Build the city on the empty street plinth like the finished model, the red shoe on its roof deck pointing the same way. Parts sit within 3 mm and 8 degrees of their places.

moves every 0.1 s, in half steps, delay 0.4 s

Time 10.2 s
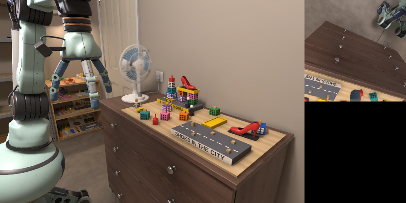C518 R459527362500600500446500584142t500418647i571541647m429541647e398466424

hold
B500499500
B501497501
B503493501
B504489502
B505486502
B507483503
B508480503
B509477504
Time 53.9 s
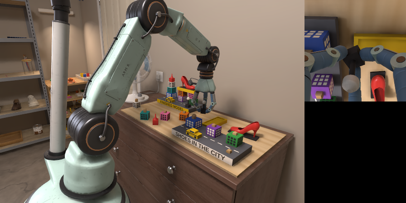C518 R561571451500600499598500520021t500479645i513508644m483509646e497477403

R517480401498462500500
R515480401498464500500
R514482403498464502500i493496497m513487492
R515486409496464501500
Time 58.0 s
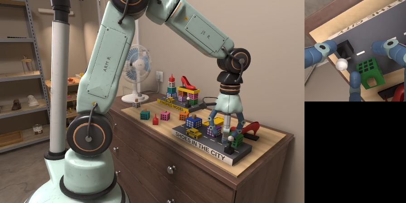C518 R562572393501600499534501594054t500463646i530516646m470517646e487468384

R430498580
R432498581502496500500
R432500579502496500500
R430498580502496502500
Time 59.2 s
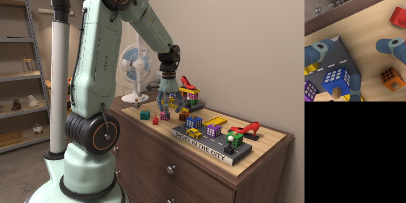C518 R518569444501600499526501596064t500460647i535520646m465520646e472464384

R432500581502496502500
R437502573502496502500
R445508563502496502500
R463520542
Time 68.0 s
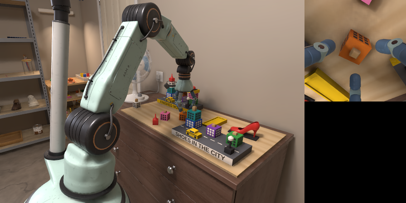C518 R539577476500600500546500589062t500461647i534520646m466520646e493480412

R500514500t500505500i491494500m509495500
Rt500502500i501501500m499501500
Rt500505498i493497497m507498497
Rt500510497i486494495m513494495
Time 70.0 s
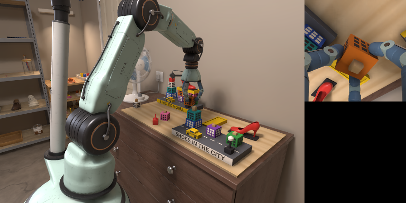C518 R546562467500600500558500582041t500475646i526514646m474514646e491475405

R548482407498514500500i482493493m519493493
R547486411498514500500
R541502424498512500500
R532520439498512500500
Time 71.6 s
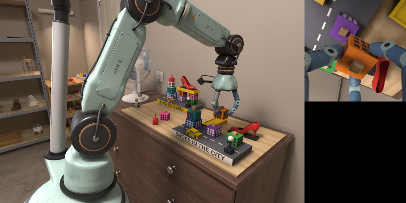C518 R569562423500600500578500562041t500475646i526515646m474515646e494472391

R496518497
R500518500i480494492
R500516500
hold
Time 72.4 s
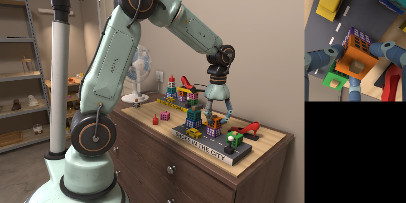C518 R562570420501600500578499562041t500475646i526516646m473515646e489470390

Rt500502499i495498499m505498499
R500500500t500499500i501501500m499500500
Rt500497500i502502500m497501500
R500496500t500495500i504503500m496503500
R500476500t500489500i506504500m494505500
R500454502t500491500i505502500m496503500
R492438511500496500500i502500500m499501500
R482432521500490500500t500496501i502500500m499501500
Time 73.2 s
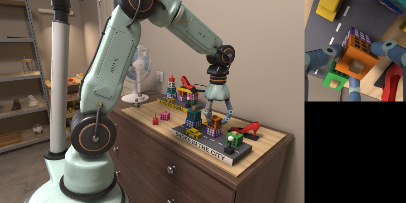C518 R562570420501600500578499562046t500473646i528517647m471516647e489470390

R465450542500486500500
R450476562500484500500t500498500
R439496574500486502500
R434504579500488502500
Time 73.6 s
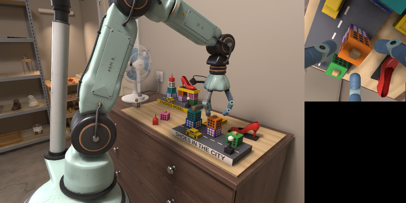C518 R561559422501600500577499564059t500463646i533519647m467519647e486468388

R434508579502486500500
R432510579502486500500
R432510581502488502500
R434510581502488502500
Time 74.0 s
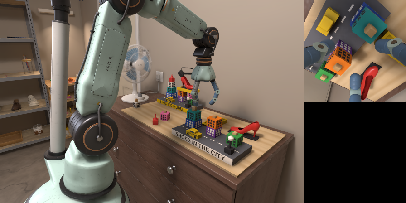C518 R549555435501600500570500572062t500461646i534519647m466520647e481467388

R434510581502486502500
R434510579500486502500
R436518577500486500500
R439530574502484500500
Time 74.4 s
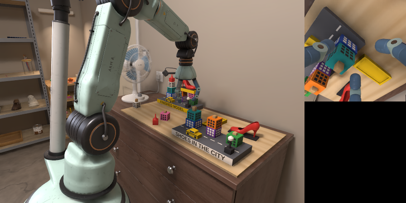C518 R536556450501600500563499578062t500461646i534519647m466520647e479467391

R452552558502484502500
R466570540502486502500
R482568521502490500500
R493552507502494500500
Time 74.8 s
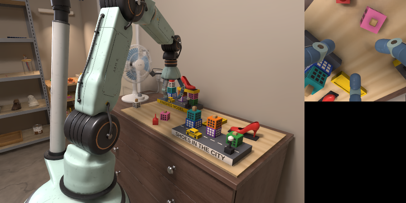C518 R522559468501600499554500584062t500461646i534519647m466520647e480469397

R498528500
hold
R502498500500500500500
R500498500
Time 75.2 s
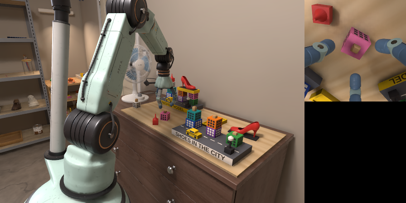C518 R514573478501600500545500589062t500461646i534519647m466520647e482473406

R500502500
R504514499
R510526500
R510536500
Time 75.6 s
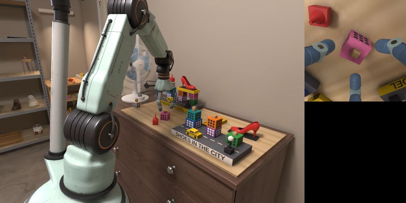C518 R514575478500600500544500590062t500461646i534519647m466520647e482473407

R506540499t500505500i495497500m505497500
R504534499500498500500t500511500i489494500m510494500
R502526500t500511500i489494500m510494500
R500514500t500511500i491495500m509494500
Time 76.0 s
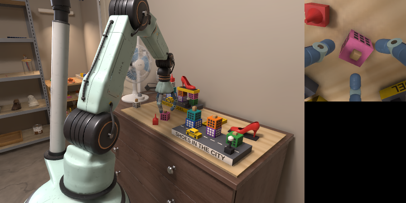C518 R515579478500600500544500590062t500461646i534519647m466520647e483474408

Rt500499499i497499498m503499498
Rt500502498i491496496m509496496
Rt500507496i485493493m515493493
Ri484493493m516493493
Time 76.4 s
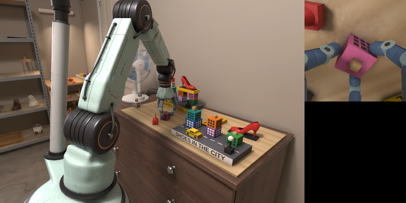C518 R516586478500600500544500590044t500471646i527514647m472515647e485476412

Rt500508497m515494494
Ri485494494
hold
R500496500
R500486500
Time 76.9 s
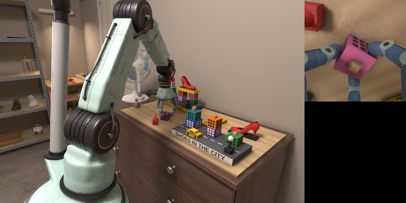C518 R515586478500600500544500590042t500472645i526513646m473513646e485476412

R500470500500502500500
R500444500500504500500
R500420500500506500500
R502402498500508500500
R507396493500510500500
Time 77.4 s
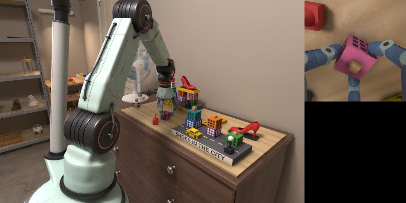C518 R515586478500600500544500590041t500472645i526513646m473513646e485476411

R520404479500512502500
R538418460498512502500
R556446441498512500500
R568472430500512500500
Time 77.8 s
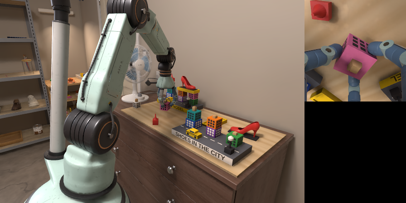C518 R516572478500600500547500588041t500472645i526513646m473513646e482472405

R574490422500512500500
R574498422498510500500
R574502422498508500500
R574502422498510500500
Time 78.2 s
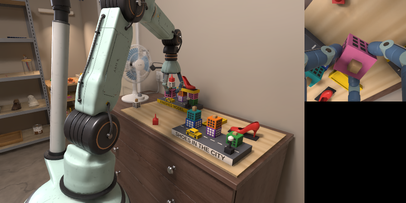C518 R523552470500600500555500583041t500472645i526513646m473513646e480469397

R574502421498510498500i484495494m516495494
R574502422498510498500
R574502422498510500500
R574502422498510500500
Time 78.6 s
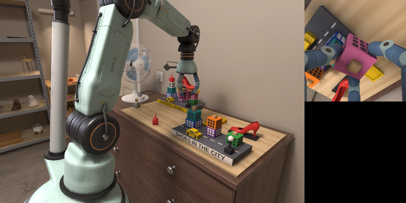C518 R539551453499600500562501579041t500472645i526513646m473513646e481468392

R576502423500510498500
R574500422500508498500
R572500422498508500500
R571504426498510500500
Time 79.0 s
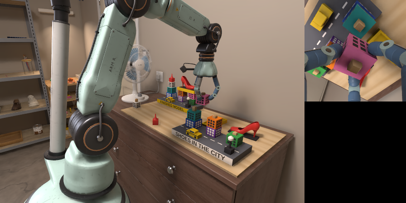C518 R554551437499600500567501574041t500473645i526513646m473513646e485469390

R563520437498510498500
R551534447498510498500
R531544467498508500500
R513546486498506500500
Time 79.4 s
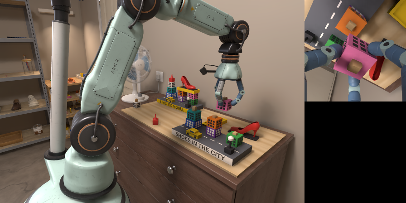C518 R572551418499600500572501569041t500473645i526513646m473513646e493471389

R502528498
hold
R498500500
hold
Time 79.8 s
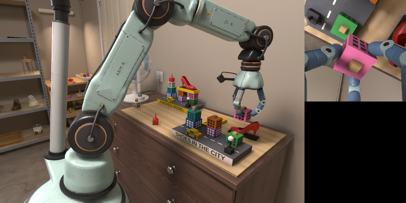C518 R583556407499600500577501564041t500473645i526513646m473513646e502475388

R496502499
R481508492
R468516486502500498500
R467520483
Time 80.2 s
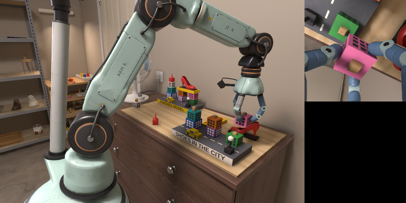C518 R584561406499600499578501563041t500473645i526513646m473513646e502476388

R474522487
R487520495t500507498i484496494m516496494
R496516499
R500516500
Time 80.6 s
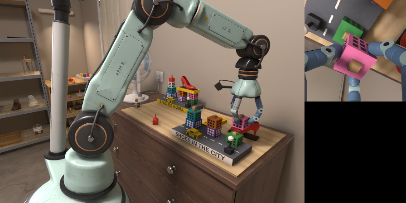C518 R580564405500600500578500563041t500473645i526513646m473513646e499474387

R500516500t500506498
R500510500i483495494
hold
hold
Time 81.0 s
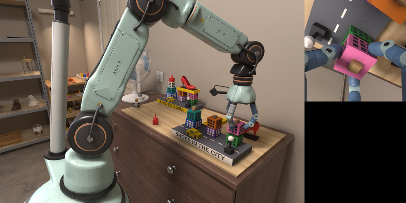C518 R576568403500600500578500563041t500473645i526514646m473514646e498473387

Rt500503499i491498498m509497498
Rt500499500i500499500m501500500
Rt500498500i502501500m498501500
R500496500t500496500i503502500m497502500
R500476500t500494501i504504500m496503500
R500452502t500493501i504504500m496504500
R492428509m498502500
